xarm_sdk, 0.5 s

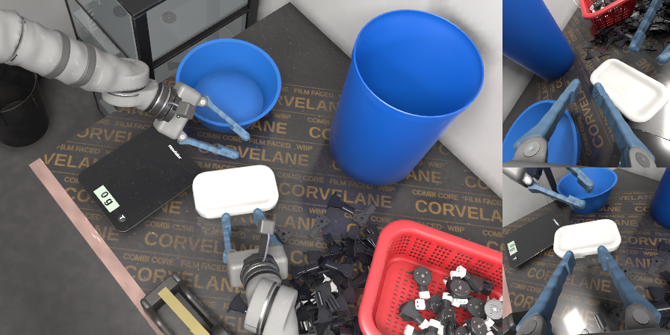R 576 15 98, 50 64 -58, 79 -62 0, 45. L 680 129 129, 42 -73 -53, -86 -12 -50, 25. Camera 235 -208 1145, 37 25 -89, 66 -75 7
right.set_servo_cartesian([576.3, 15.3, 98.4, 179.9, -54.9, 52.1])
right.set_gripper_position(310)
left.set_servo_cartesian([680.2, 129.0, 128.9, -136.7, -42.9, -114.4])
left.set_gripper_position(171)

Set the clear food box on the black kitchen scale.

right.set_servo_cartesian([576.0, 15.4, 98.5, 179.9, -54.9, 52.1])
left.set_servo_cartesian([688.2, 142.4, 109.0, -135.0, -35.2, -126.1])
